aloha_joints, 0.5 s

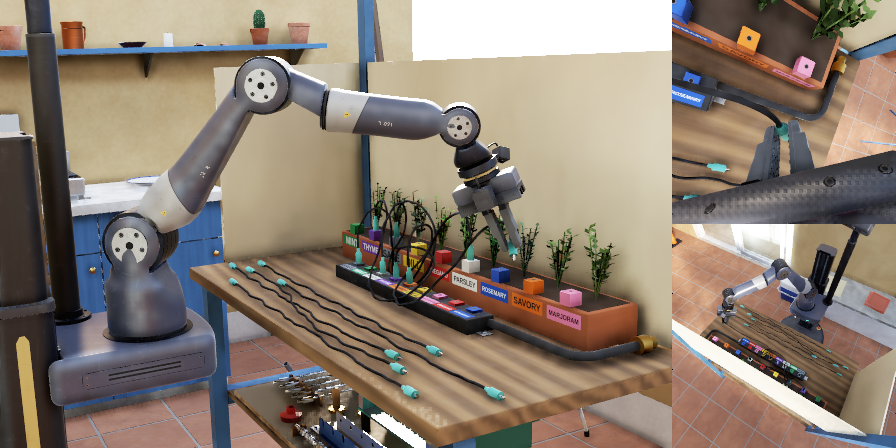R joints 34 47 51 3 59 -75, 615 -361 193, 34 -18 -92, 58 -73 36, 12. Torso joints 492. Base. Camera -290 -1505 505, 44 88 -19, 89 -45 -4
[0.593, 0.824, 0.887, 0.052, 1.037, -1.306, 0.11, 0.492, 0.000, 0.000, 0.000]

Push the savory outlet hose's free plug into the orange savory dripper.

[0.562, 0.814, 0.912, 0.269, 0.942, -1.084, 0.00, 0.492, 0.000, 0.000, 0.000]
